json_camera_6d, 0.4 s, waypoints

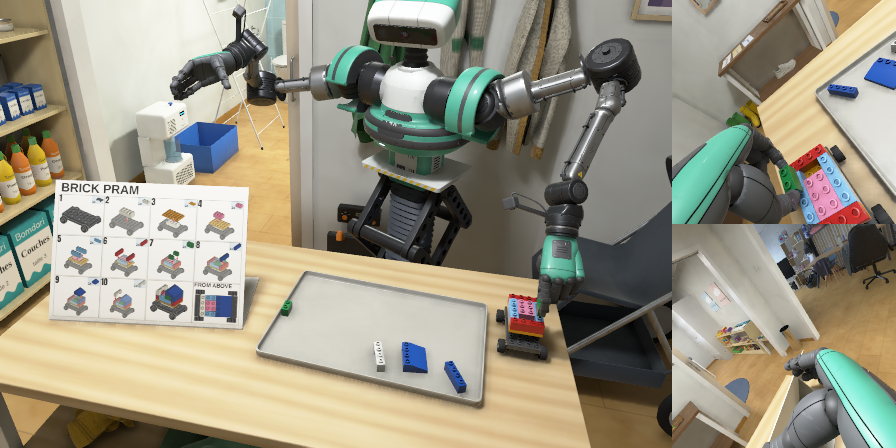R -305 -312 1163, 6 75 -65, -100 4 -4, 96, tips 15 -12 123, 21 106 124, 4 106 125, -13 107 122, -28 104 102. L 408 157 1020, -1 88 48, 25 -46 85, 14, tips 15 -28 124, 15 -68 125, 7 -45 63, -10 -43 55, -22 -42 50. Camera 732, 2 -87 -48
{"right": {"position": [-0.305, -0.312, 1.163], "rotation": [0.005, -0.655, -0.756, -0.998, 0.039, -0.041], "gripper": 0.096, "thumb": [0.015, -0.012, 0.123], "index": [0.021, 0.106, 0.124], "middle": [0.004, 0.106, 0.125], "ring": [-0.013, 0.107, 0.122], "little": [-0.028, 0.104, 0.102]}, "left": {"position": [0.408, 0.157, 1.020], "rotation": [-0.969, -0.130, 0.211, 0.247, -0.458, 0.854], "gripper": 0.014, "thumb": [0.015, -0.028, 0.124], "index": [0.015, -0.068, 0.125], "middle": [0.007, -0.045, 0.063], "ring": [-0.010, -0.043, 0.055], "little": [-0.022, -0.042, 0.050]}}

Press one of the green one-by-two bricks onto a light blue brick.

{"right": {"position": [-0.305, -0.312, 1.163], "rotation": [0.005, -0.655, -0.756, -0.998, 0.039, -0.041], "gripper": 0.096, "thumb": [0.015, -0.012, 0.123], "index": [0.021, 0.106, 0.124], "middle": [0.004, 0.106, 0.125], "ring": [-0.013, 0.107, 0.122], "little": [-0.028, 0.104, 0.102]}, "left": {"position": [0.409, 0.164, 1.022], "rotation": [-0.966, -0.145, 0.212, 0.256, -0.455, 0.853], "gripper": 0.000, "thumb": [0.019, -0.059, 0.111], "index": [0.021, -0.037, 0.112], "middle": [0.007, -0.045, 0.063], "ring": [-0.010, -0.044, 0.055], "little": [-0.021, -0.041, 0.051]}}
